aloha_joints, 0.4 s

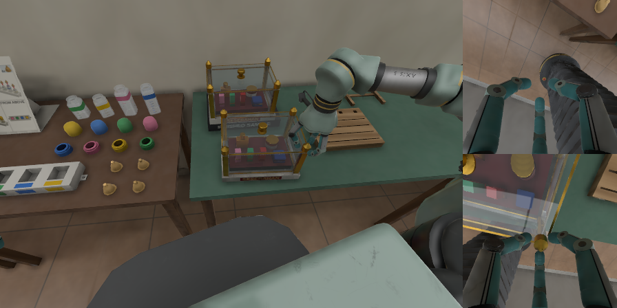R joints 91 73 -95 120 -125 104 -44, 386 -377 175, 0 0 -100, -53 -85 0, 32, tips 0 -24 146, 21 12 147, -21 12 147. L joints 122 78 -108 138 -114 116 -27, 299 344 273, 0 0 -100, 67 -74 0, 34, tips 0 25 146, 21 -13 147, -22 -13 147. Torso joints 408. Base. Camera 93 -26 637, 58 -21 -79, -34 -94 0
[2.135, 1.365, -1.881, 2.414, -1.989, 2.020, -0.465, 0.24, 0.000, 0.025, 0.146, 0.021, -0.013, 0.147, -0.022, -0.013, 0.147, 1.582, 1.281, -1.660, 2.099, -2.181, 1.816, -0.762, 0.23, 0.000, -0.024, 0.146, 0.021, 0.012, 0.147, -0.021, 0.012, 0.147, 0.408, 0.000, 0.000, 0.000]

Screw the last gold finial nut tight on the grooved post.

[2.148, 1.364, -1.890, 2.412, -1.985, 2.020, -0.465, 0.24, 0.000, 0.025, 0.146, 0.021, -0.013, 0.147, -0.022, -0.013, 0.147, 1.706, 1.279, -1.805, 2.100, -2.137, 1.758, -1.803, 0.23, 0.000, -0.024, 0.146, 0.020, 0.012, 0.146, -0.021, 0.012, 0.147, 0.407, 0.000, 0.000, 0.000]
